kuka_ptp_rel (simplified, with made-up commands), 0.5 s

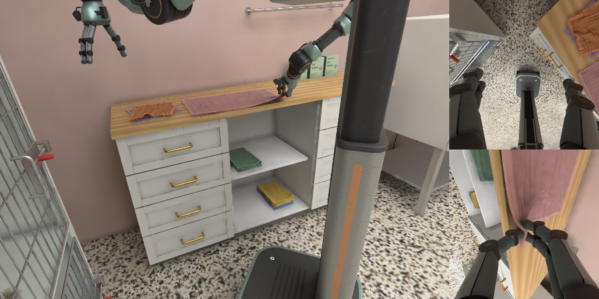R joints -59 45 115 -29 -56 102, 209 -525 926, 41 -58 -70, 54 -47 70, 0, tips 0 -7 146, 12 5 147, -12 4 148. L joints 57 -16 58 -10 -115 100, 639 92 1182, 0 0 -100, 0 -100 0, 126, tips 0 75 145, 12 -74 147, -12 -74 147. Torso joints 901. Camera -54 730 1249, 39 -81 -44, -91 -40 -7

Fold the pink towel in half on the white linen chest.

R: PTP_REL {A1 4.35, A2 15.13, A3 0.70, A4 15.47, A5 -12.72, A6 0.57}
